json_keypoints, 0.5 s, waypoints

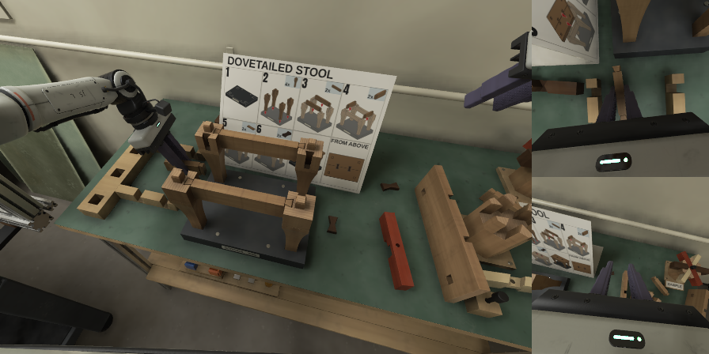R 513 -362 311, 57 -7 -82, -13 -99 0, 35. L 591 248 24, -4 -34 -94, -99 12 0, 17. Base. Head 2 52. Camera 145 2 553, 62 2 -79, 3 -100 0
{"right": {"points": [444.3, -352.9, 409.0, 516.4, -334.3, 310.9, 509.2, -389.2, 310.7]}, "left": {"points": [596.4, 288.6, 136.4, 572.8, 249.9, 23.7, 609.8, 245.3, 23.7]}, "base": [0.0, 0.0, 0.000], "head": [0.033, 0.905]}

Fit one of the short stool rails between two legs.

{"right": {"points": [444.7, -352.6, 408.8, 516.8, -334.0, 310.7, 509.5, -388.9, 310.6]}, "left": {"points": [595.8, 288.4, 160.3, 581.3, 248.7, 47.5, 601.4, 246.4, 47.6]}}
